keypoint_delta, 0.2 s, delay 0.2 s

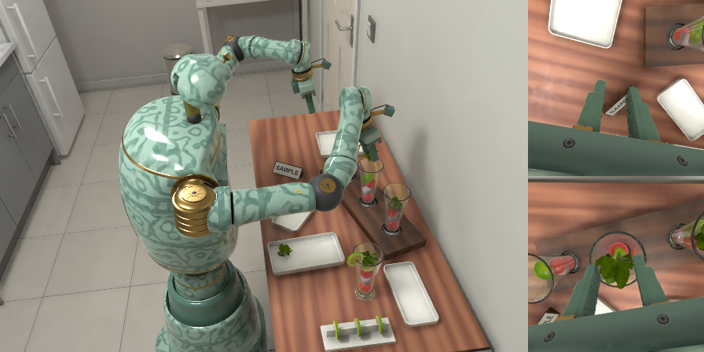R 255 854 1114, 28 95 11, 34 1 -94, 39. L 97 840 1376, 18 98 2, 8 0 -100, 25. Base. Camera 1083, -5 64 77, 100 8 0

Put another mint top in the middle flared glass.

R502537499504498499501499508 L500500500 B500500500
